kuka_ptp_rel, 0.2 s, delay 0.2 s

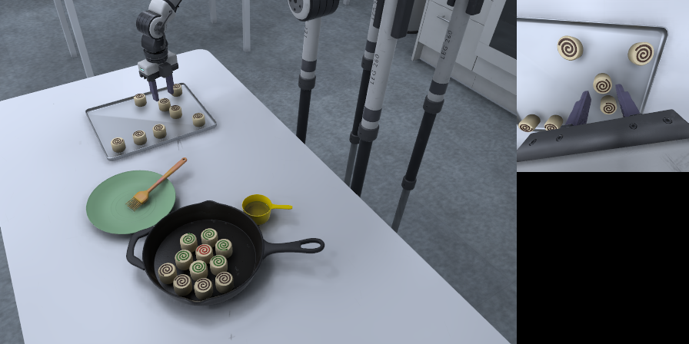R joints 88 105 -119 113 -86 58 -86, 581 -279 814, 0 0 -100, -96 -27 0, 46. Torso joints 667. Base. Camera 921 905 1590, -37 -63 -68, -87 50 0

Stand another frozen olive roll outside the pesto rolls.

PTP_REL {A1 3.39, A2 2.04, A3 1.63, A4 1.13, A5 2.13, A6 0.69, A7 -3.09}
